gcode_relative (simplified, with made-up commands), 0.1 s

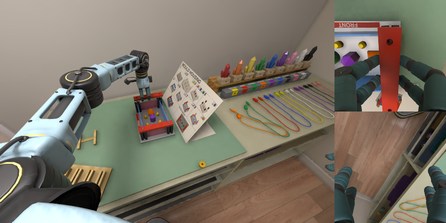R 432 -339 274, 0 0 -100, 24 97 0, 112, tips 19 -66 131, 19 66 131, -19 66 131, -19 -66 131. L 601 418 126, 0 0 -100, 74 68 0, 22, tips 18 18 130, 19 -20 131, -19 -20 131, -19 19 130. Base. Head 27 45. Camera 127 37 603, 63 32 -71, 45 -89 0

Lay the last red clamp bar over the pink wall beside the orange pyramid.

T2 G91 G1 X-0.5 Y0.8 Z-2.1 A-0.2 B0.4 C0.0 S7.3
